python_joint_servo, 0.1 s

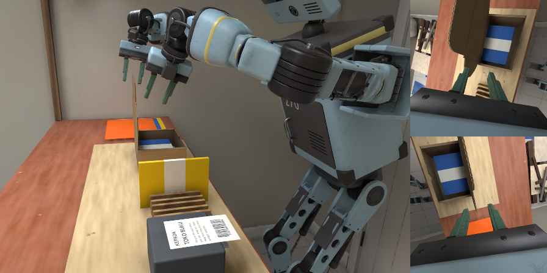R joints 125 30 -85 62 -79 88 -58, 649 -204 258, 19 24 -95, 98 1 19, 41. L joints 117 27 -76 87 87 -80 -32, 594 64 243, 32 -35 -88, -94 -1 -34, 40. Torso joints 445. Base. Camera 680 895 385, -25 -92 -29, -97 26 3
right.servo_j([2.188, 0.519, -1.492, 1.077, -1.383, 1.544, -1.012])
right.gripper.move(0.041)
left.servo_j([2.043, 0.470, -1.319, 1.514, 1.522, -1.389, -0.563])
left.gripper.move(0.040)
torso.move(0.445)
base.move(0.000, 0.000, 0.000)

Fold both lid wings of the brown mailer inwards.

right.servo_j([2.170, 0.541, -1.494, 1.112, -1.389, 1.525, -1.004])
left.servo_j([2.038, 0.395, -1.295, 1.237, 1.617, -1.454, -0.750])
left.gripper.move(0.041)
